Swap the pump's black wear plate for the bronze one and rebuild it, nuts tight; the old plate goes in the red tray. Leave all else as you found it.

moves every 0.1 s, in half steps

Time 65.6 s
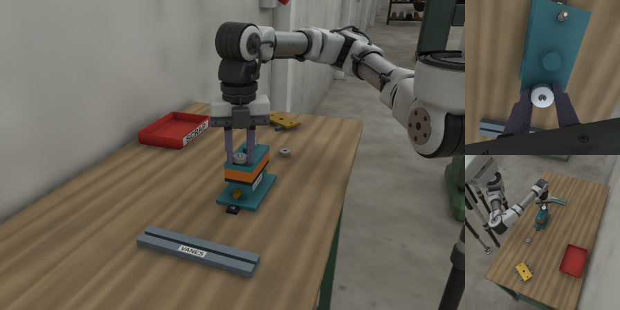C526 R500585420500600500598500519029e565541483

R501498503500380500500e504490500
R501498503500380500500e502498501
R501498503502382501500
R501498503502382501500e505496502
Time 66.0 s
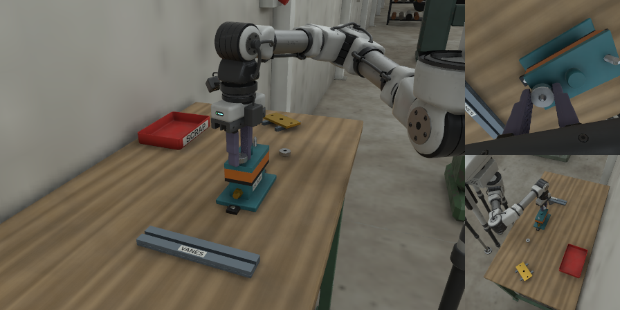C526 R500585420500600500553500585029e564541483

R501498503500380500500e505498502
R501498503500380500500
R501498503500388500500
R501498503500426500500
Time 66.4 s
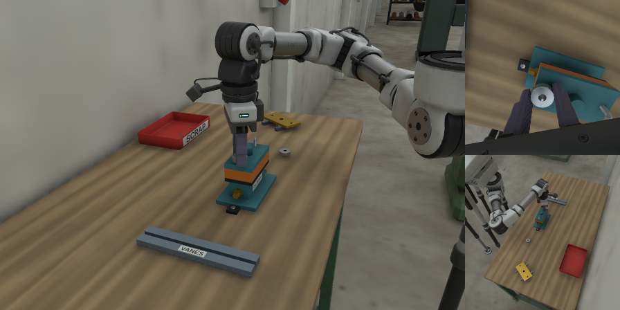C526 R500585420500600500476500597028e564543483

hold
hold
R501498503500498500500
hold
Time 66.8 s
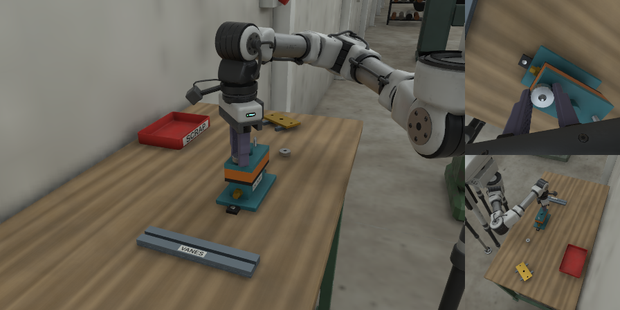C526 R500585420500600500463500593028e563545483

hold
R501498503500500500511
hold
hold
hold
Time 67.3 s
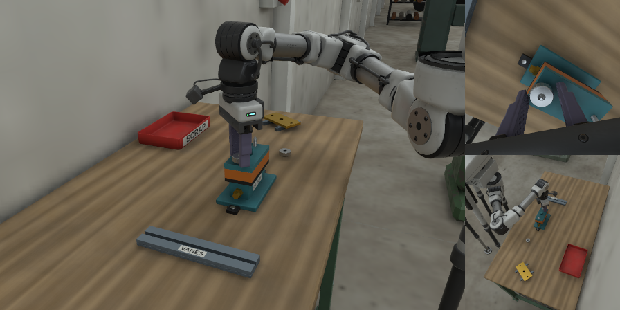C526 R500585421500600500462500593039e563545483

hold
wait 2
R499500497
R499500497500524500500
R498500499500568500500
